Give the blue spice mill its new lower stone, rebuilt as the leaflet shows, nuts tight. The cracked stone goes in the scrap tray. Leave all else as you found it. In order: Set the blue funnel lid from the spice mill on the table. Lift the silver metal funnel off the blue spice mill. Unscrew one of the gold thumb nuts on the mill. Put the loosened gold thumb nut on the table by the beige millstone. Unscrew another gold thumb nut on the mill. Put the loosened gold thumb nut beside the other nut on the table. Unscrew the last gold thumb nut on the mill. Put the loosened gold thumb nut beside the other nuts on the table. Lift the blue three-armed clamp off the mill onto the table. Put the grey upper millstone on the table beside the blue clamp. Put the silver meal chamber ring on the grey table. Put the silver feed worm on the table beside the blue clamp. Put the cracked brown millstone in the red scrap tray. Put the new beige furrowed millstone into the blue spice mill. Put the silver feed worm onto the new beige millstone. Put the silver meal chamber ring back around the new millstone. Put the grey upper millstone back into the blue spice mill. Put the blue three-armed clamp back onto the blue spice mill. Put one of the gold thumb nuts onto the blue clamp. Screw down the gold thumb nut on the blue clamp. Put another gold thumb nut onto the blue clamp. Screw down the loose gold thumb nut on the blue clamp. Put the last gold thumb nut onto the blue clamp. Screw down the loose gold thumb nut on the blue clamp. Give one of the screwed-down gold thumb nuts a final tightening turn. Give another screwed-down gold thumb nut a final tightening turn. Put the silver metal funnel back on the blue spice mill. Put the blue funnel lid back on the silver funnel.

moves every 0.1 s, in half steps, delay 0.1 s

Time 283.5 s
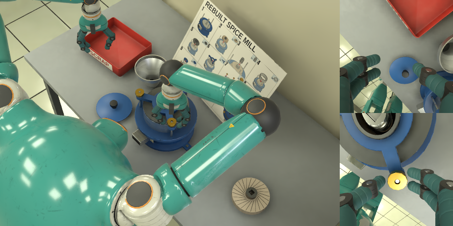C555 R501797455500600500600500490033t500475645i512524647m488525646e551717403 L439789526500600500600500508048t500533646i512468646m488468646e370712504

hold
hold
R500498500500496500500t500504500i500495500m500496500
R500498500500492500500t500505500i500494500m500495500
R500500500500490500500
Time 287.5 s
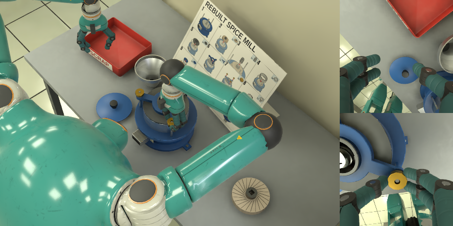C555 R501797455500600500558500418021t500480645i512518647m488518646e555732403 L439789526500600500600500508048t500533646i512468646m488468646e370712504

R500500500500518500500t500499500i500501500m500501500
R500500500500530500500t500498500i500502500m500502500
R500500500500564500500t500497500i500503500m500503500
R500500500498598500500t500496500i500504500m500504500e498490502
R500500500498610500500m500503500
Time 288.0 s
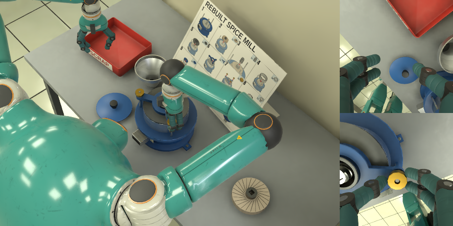C555 R501797455500600500521500402027t500477645i512521647m488521646e555732403 L439789526500600500600500508048t500533646i512468646m488468646e370712504

R500500500500614500500i500504500
R502500500500614500500i500502500m500501500
R502500500500614500500m500501500e498486500
R500500500500616500500i500500499
R500498498498614500500
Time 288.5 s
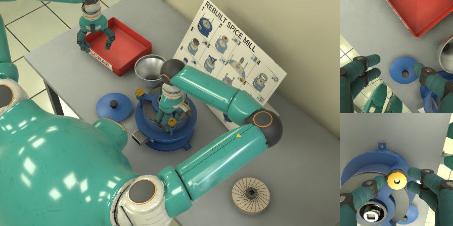C555 R501797455500600500431500428033t500475646i512525647m488524646e555729403 L439789526500600500600500508048t500533646i512468646m488468646e370712504

R500500498498614500500
R500500500500614498500e496486499
R500500500500614498500
R500498500500614500500
R500502498500614502500e498488500
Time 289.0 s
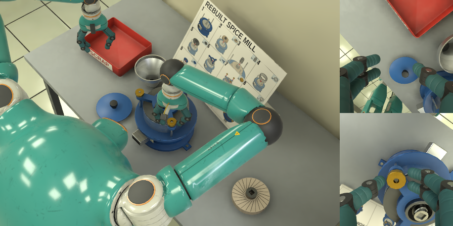C555 R501797455500600500408500539033t500475646i512525646m488524647e554726403 L439789526500600500600500508048t500533646i512468646m488468646e370712503

R500500500500614500500
R498498500498614500500
R498500500498614500500
R500500500500614500500e496484501
R500500500500614500500
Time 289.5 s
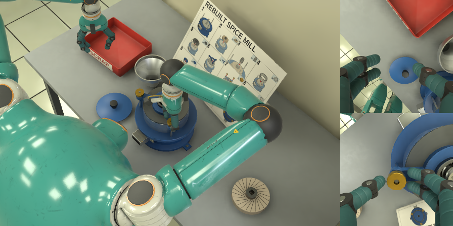C555 R501797455500600500491500600033t500475646i512525646m488524647e553724403 L439789526500600500600500508048t500533646i512468646m488468646e370712504

R498500500500614500500
R498498500500614498500
R500500500498616500500e492482500
R500502500498614500500
R500500502500614500500
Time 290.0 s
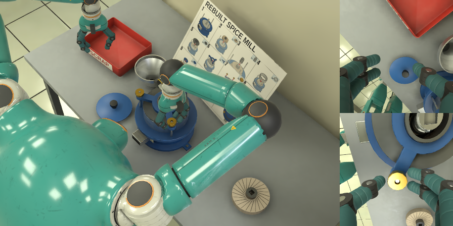C555 R501797455500600500578500562033t500475646i512525646m488524647e552719403 L439789526500600500600500508048t500533646i512468646m488468646e370712504

R500502500500606500500
R500498500500568500500
hold
R500500500
hold
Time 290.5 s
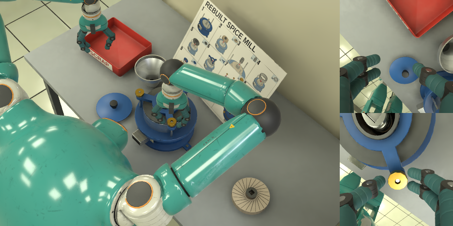C555 R501797455500600500600500494033t500475646i512525646m488524647e551717403 L439789526500600500600500508048t500533646i512468646m488468646e370712504

Rt500504500i500496500m500496500
R500500500500496500500t500505500m500495500
R500502500500492498500t500505500i500496500
R500502500500492498500t500505500i500496500m500495500
R500500500500492500500t500501500i500496500m500498500e498494500
R500500500500490500500i500496500m500501500
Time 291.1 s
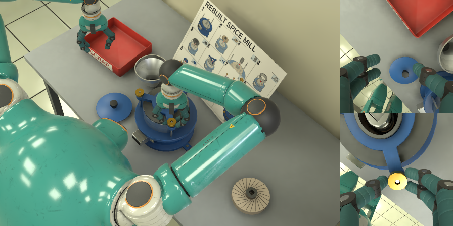C555 R501797455500600500600500499024t500479646i512520646m488520647e551717404 L439789526500600500600500508048t500533646i512468646m488468646e370712503

R500500500500484500500t500504498i500498499m500497499
R500500500500446500500t500510497i500495498m500493498
R500500500500406502500t500513495i500493497m500490497
R500500500500388502500t500510497i500494498m500493498e506512499
R502500500502386500500i500493498m500492498
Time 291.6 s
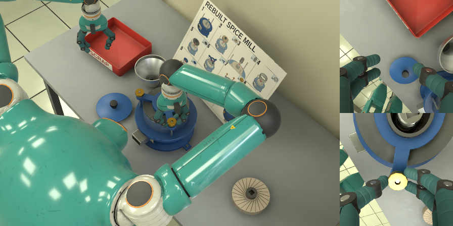C555 R501797455500600500587500550021t500481645i512519646m488519647e552719403 L439789526500600500600500508048t500533646i512468646m488468646e370712504

R502498500502386500500t500511496i500493498m500491497
R502498500500384500500t500513496i500492498m500490497
R502500502500384500500t500513495i500492497e502510500
R502500502500384500500
R502500502500386500500
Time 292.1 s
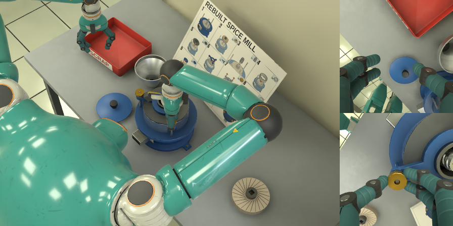C555 R501797455500600500495500600021t500480645i512519646m488518646e553722403 L439789526500600500600500508048t500533646i512468646m488468646e370712504

R502500502500386500500e502510500
R500500502500386502500
R500500502500384502500
R500500502500384500500e502508500
R499498504502384500500
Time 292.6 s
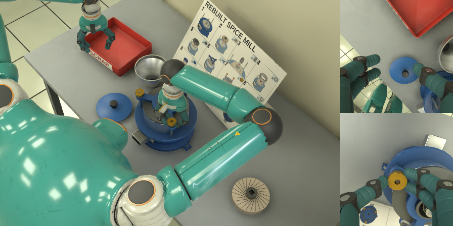C555 R502797455500600500409500542021t500481645i512519646m488518646e554726403 L439789526500600500600500508048t500533646i512468646m488468646e370712504

R497498504500384502500
R498500502500384502500e502508502
R498500502502384500500
R498498502502384500500
R498498502500384500500
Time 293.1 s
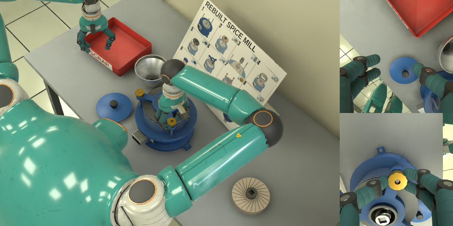C555 R502797455500600500422500438021t500481645i512519646m488519647e555728403 L439789526500600500600500508048t500533646i512468646m488468646e370712504

R498500502500384500500e500506502
R498500500500384500500
R498500500500384500500
R498500500500386500500e500506500
R498500500500394500500
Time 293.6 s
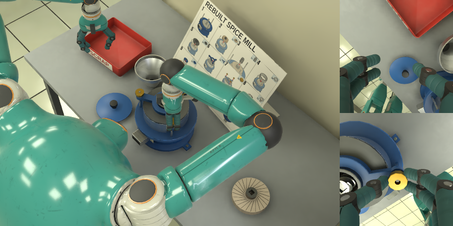C555 R501797456500600500520500402021t500481645i512519646m488519647e555731403 L439789526500600500600500508048t500533646i512468646m488468646e370712504

R500500500500432500500
hold
hold
R500498500500500500500
hold
R500498500
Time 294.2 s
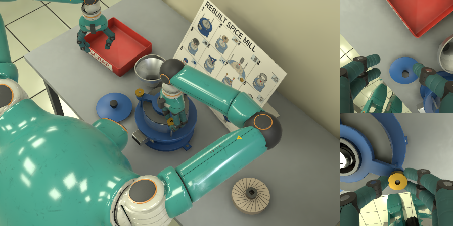C555 R501797455500600500558500418021t500481645i512519646m488519647e555732403 L439789526500600500600500508048t500533646i512468646m488468646e370712504

R500488500
R500476500500502500500
R509458498500512500500
R523450496500528500500
R548468493500560500500e515474464
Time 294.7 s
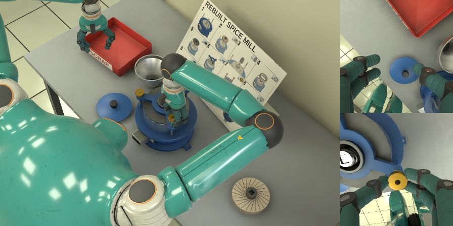C555 R503790455500600500552500414021t500481645i512519646m488519647e555729402 L439789526500600500600500508048t500533646i512468646m488468646e370712503

R571494491500592500500e524484450
R582516489500604500500e527500446
R584528488498606500500e524508450
R584536488498608500500e522510451
R582540489500608498500e517512454
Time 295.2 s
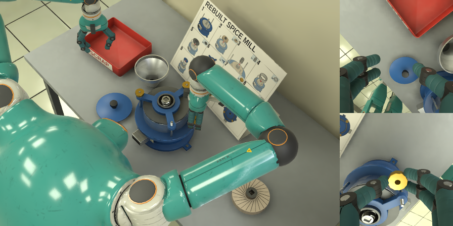C555 R523791452500600500466500406021t500481645i512519646m488519647e561727390 L439789526500600500600500508048t500533646i512468646m488468646e370712504

R582544487500606498500e516516460
R582546487500608500500e513516464
R580550487500606500500e512520470
R582544489500606498500e507516473
R580550489498606500500e506520479
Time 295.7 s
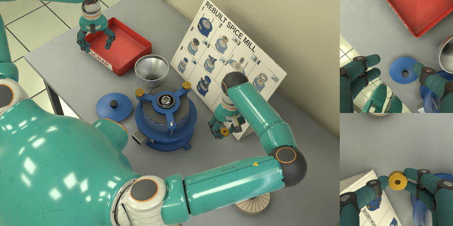C555 R546804449500600500402500481021t500481645i512519646m488519647e565731379 L439789526500600500600500508048t500533646i512468646m488468646e370712504

R582548489500606498500e505520483
R580552487500606498500e505522487
R580550489500604498500e504524491
R573558490500596500500e502528498
R561566491500582500500
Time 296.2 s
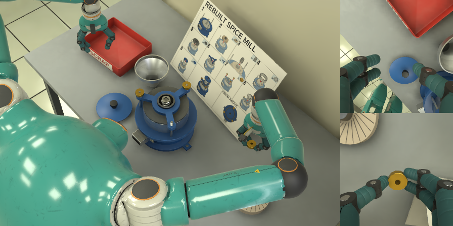C555 R566817447500600500426500567021t500481645i512519646m488519647e566737375 L439789526500600500600500508048t500533646i512468646m488468646e370712503

R538560495500550498500
R513550498
R500530500500502498500
hold
hold
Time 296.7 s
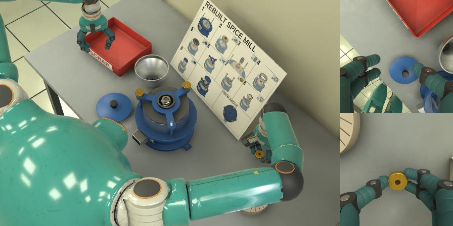C555 R575831445500600500458500591021t500481645i512519646m488519647e566745376 L439789526500600500600500508048t500533646i512468646m488468646e370712504

Ri500492498m500489496
hold
R500502500
R500508500
R500510500
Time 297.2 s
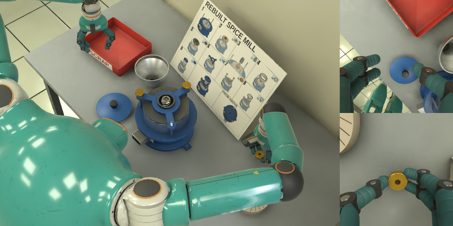C555 R575832445500600500458500591021t500481645i512519646m488519647e566745376 L439789526500600500600500508048t500533646i512468646m488468646e370712503

R500510500
R500510500
R500510500
R500510500
R498508500
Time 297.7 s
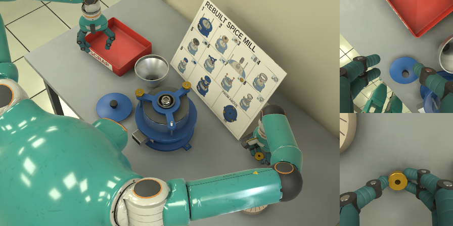C555 R575835445500600500458500591021t500481645i512519646m488519647e566747377 L439789526500600500600500508048t500533646i512468646m488468646e370712504

R500506500
R500504500
R500504500
R500506500
R500500500
hold
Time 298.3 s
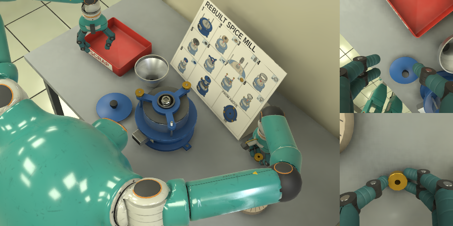C555 R575836445500600500458500591021t500481645i512519646m488518646e566747377 L439789526500600500600500508048t500533646i512468646m488468646e370712503

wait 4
Rt500509497i500494498m500492497
Rt500503499i500498499m500497499
Rt500499500i500501500m500501500
Rt500498500i500502500m500502500
Rt500497500i500503500m500503500
Rt500496500i500504500m500504500
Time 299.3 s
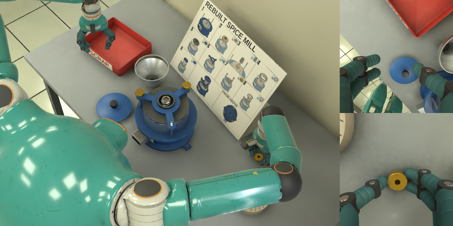C555 R575836445500600500458500591023t500479645i512520646m488520646e566747377 L439789526500600500600500508048t500533646i512468646m488468646e370712504

Rt500494500i500506500m500506500
Ri500504500m500507500
Rm500506500
Rm500505500
R500496500
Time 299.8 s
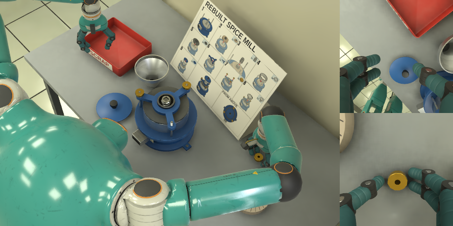C555 R575836445500600500458500591036t500473645i512526646m488526646e566747377 L439789526500600500600500508048t500533646i512468646m488468646e370712504

R500480500
R500458502m500498500
R491438504500506502500
R480428506500514502500m500497500
R458428516500526500500
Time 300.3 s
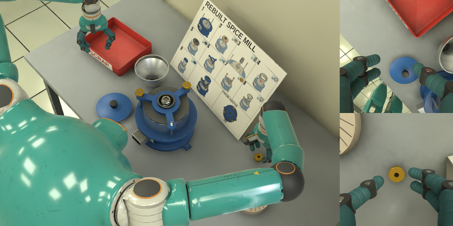C555 R574827446500600500459500591038t500472645i512526646m488528646e567743376 L439789526500600500600500508048t500533646i512468646m488468646e370712503

R438434525500540500500
R427442529500548500500e493464523
R421444532500552500500
R419446531498554500500
R421446532500554502500
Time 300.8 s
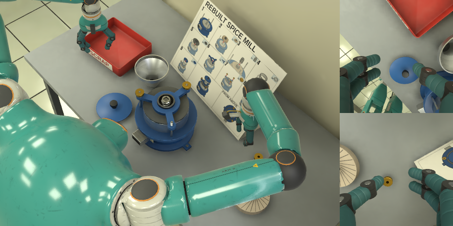C555 R557809452500600501496500600037t500472645i512526646m488527646e565734379 L439789526499600500600501508048t500533646i512468646m488468646e370712504

R421446532500552502500
R421446532500552500500
R421450532500554500500e475466546
R417454531500556502500e472466550
R414460532500556502500e469472553
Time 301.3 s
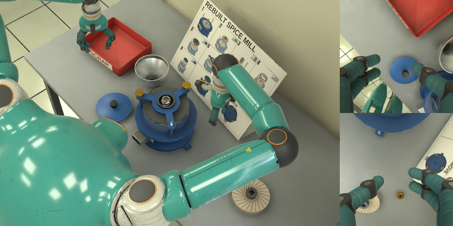C555 R535795461500600500545500589037t500472645i512526646m488527646e560726391 L439789526500600500600500508048t500533646i512468646m488468646e370712503

R412470534498558500500e464478558
R412472536500560500500e458478559
R407478537500560500500e454480560
R407486537500560500500e449482562
R409488537500560500500e444482558
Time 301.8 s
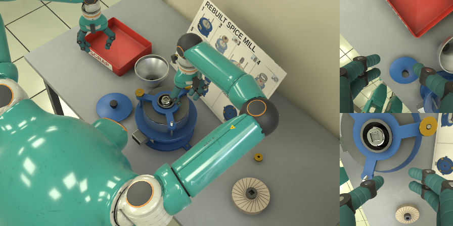C555 R510786470500600500586500552037t500472645i512526646m488527646e549719407 L439789526500600500600500508048t500533646i512468646m488468646e370712503

R407486537500562500500
R408488535502560500500
R406494535502560500500
R414498534500556500500
R443518522500538500500
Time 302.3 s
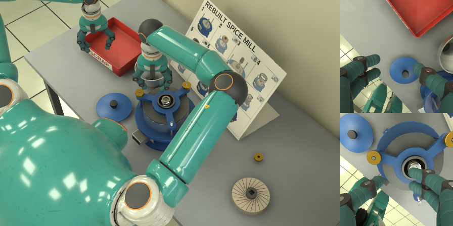C555 R484783480500600500600500496037t500472645i512526646m488527646e531715423 L439789526500600500600500508048t500533646i512468646m488468646e370712503

R474534509502520500500
R493526503e495506507
hold
hold
hold
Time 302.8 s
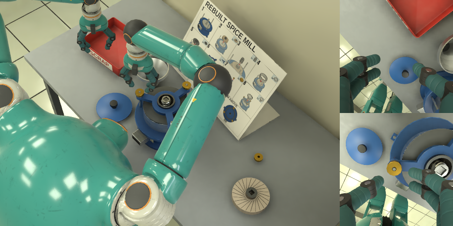C555 R476788483500600500597500477037t500472645i512526646m488527646e525716428 L439789526499600500600501508048t500533646i512468646m488468646e370712504

R495518505
R494536509
R495538507
R499528504500500500500
R500524500
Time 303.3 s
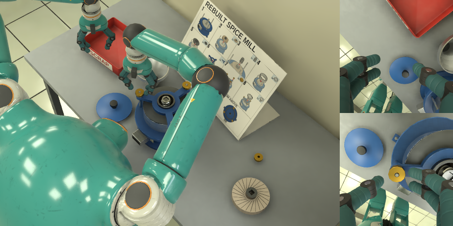C555 R475793484500600500597500477037t500472645i512526646m488527646e524720429 L439789526500600500600500508048t500533646i512468646m488468646e370712504

R500522500
hold
hold
R500500500
hold
Rt500504500i500497500m500497500
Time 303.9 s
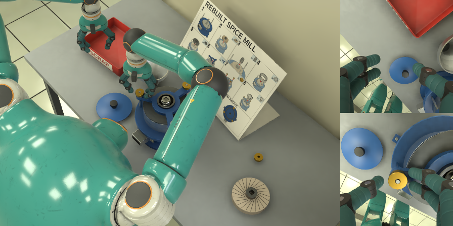C555 R475798485500600500597500477037t500472645i512526646m488527646e524722430 L439789526500600500600500508048t500533646i512468646m488468646e370712504

R500500500500496500500t500505500i500496500m500496500
R500500500500492500500t500505500i500496500
R500500498500492500500t500505500i500496500m500496500
R500500498500492500500t500505500i500496500m500496500
R502500500500490500500t500505500i500496500m500496500
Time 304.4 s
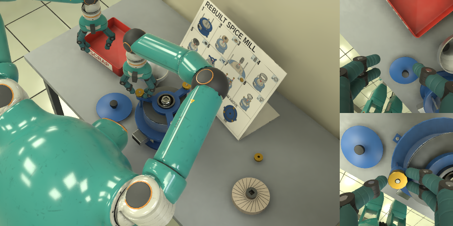C555 R475798484500600500598500482027t500478645i512522646m488523646e524722430 L439789526500600500600500508048t500533646i512468646m488468646e370712504

R502500500500484500500t500500501i500496500m500496500
R500500500500450500500t500500499i500501500m500496500
R500500500500412502500t500508497i500496499m500496499e502510500
R500500500500394502500t500522491i500486495m500488496
R500500500500392500500t500531484i500477490m500480491
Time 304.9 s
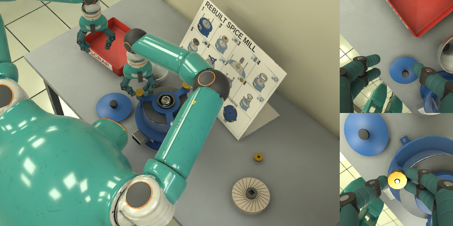C555 R475797484500600500595500532022t500480645i512520647m488518646e525724430 L439789526500600500600500508048t500533646i512468646m488468646e370712504

R500500500500392500500t500526487i500480492m500482493
R502500502502392500500t500528486i500478491m500480492e504508501
R502498502502390502500t500530483i500476489m500478490
R502498502500390502500t500532482i500475489m500477489
R500498502500392500500
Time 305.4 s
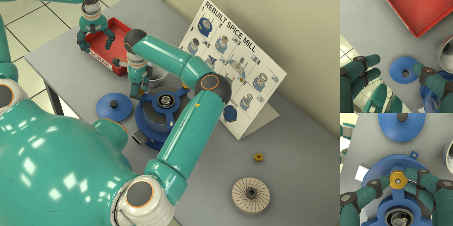C555 R475798484500600500530500595019t500482645i512519646m488518646e526728430 L439789526500600500600500508048t500533646i512468646m488468646e370712504

R500498502502390500500m500477490e500506500
R499498504502390502500
R499498504500392500500
R497498504500392500500e500506502
R497498504500390502500
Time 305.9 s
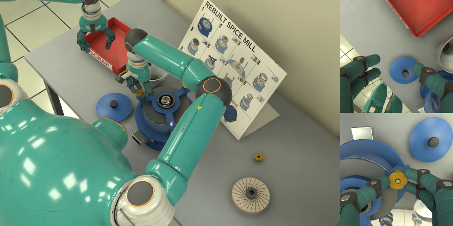C555 R476798484500600500426500567019t500482645i512518646m488518646e527732430 L439789526500600500600500508048t500533646i512468646m488468646e370712503

R498498502502392502500
R496498501502390500500e500506500
R496498501500390500500
R496498501500390500500
R496498501500390502500e500504500
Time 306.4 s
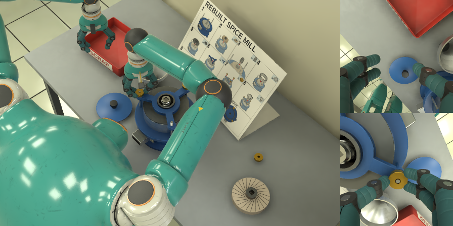C555 R476798485500600500404500471019t500482645i512519646m488518646e527734430 L439789526500600500600500508048t500533646i512468646m488468646e370712503

R496498499500390500500
R496498499502392500500
R496498499502392502500
R498498498500390500500e500500500
R498498498500390500500
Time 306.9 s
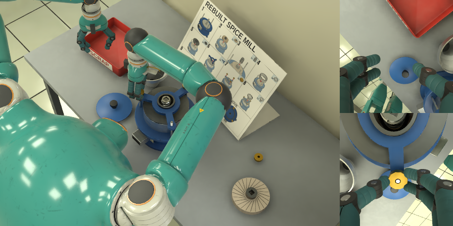C555 R475798485499600500477500403019t500482645i512519646m488518646e527736430 L439789526500600500600500508048t500533646i512468646m488468646e370712504

R498498498500390500500
R498498498500400500500
R500498498500436500500
Re500494498
hold
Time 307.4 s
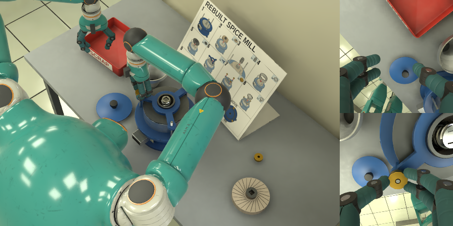C555 R475798485500600500554500416019t500482645i512519646m488518646e527738431 L439789526500600500600500508048t500533646i512468646m488468646e370712503

hold
R502498498500504500500t500524488i500480492m500482493
R502498498500510500500t500509497i500493498m500494498
R502498498500518500500t500499500i500501500m500501500
R502498498500530500500t500498500i500502500m500502500
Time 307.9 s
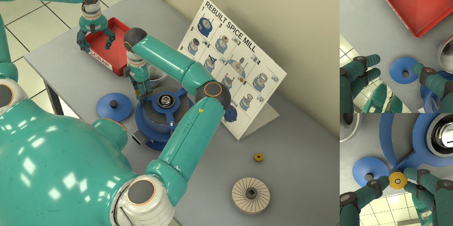C555 R475797485500600500550500413020t500481645i512519646m488518646e527737431 L439789526500600500600500508048t500533646i512468646m488468646e370712503

R502500500500562500500t500498500i500503500m500503500
R502500500500592500500t500498500i500504500m500503500e500492500
R500500500500606500500m500503500
R500500500500608500500t500498499i500501500
R500500500498608500500t500498500i500501500
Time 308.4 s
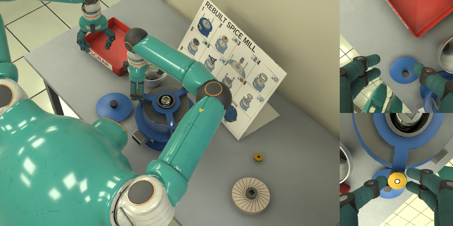C555 R475797485500600500478500402028t500477645i512523646m488522646e527736430 L439789526500600500600500508048t500533646i512468646m488468646e370712503

R500500498498608500500t500498500m500501500e498490500
R498500498500608500500i500501500
R500498500500608500500t500499500m500501500
R502500500498608500500t500499500e500492502
R500500500498608500500
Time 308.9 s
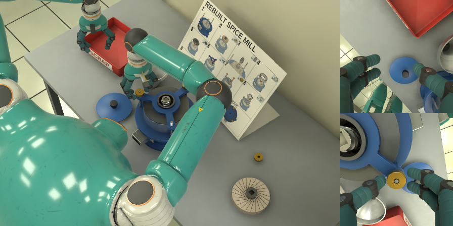C555 R475797485500600500409500459031t500475645i512524646m488524646e527734430 L439789526500600500600500508048t500533646i512468646m488468646e370712503

R498500498500608500500
R500498498500608498500e498488498
R500500500500608500500
R500500500500610500500
R500502500498608500500e498488500
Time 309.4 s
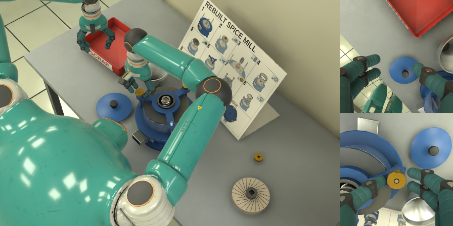C555 R475797484500600500425500566032t500475645i512524646m488524646e527732430 L439789526500600500600500508048t500533646i512468646m488468646e370712503

R500500500500608500500
R500498500500608500500
R498498500500608500500e496486499
R498500500500608500500
R500500500498608500500
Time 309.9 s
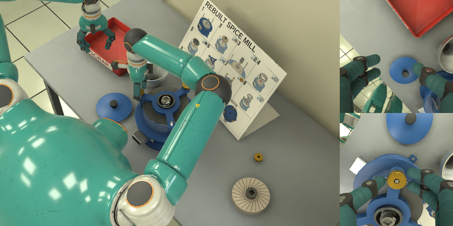C555 R475797484500600500509500600032t500475645i512524646m488524646e526729430 L439789526500600500600500508048t500533646i512468646m488468646e370712503

R500500500498608500500e496486501
R500500500500608500500
R500500500500608500500
R500498502500608500500e492482498
R500500502500610500500
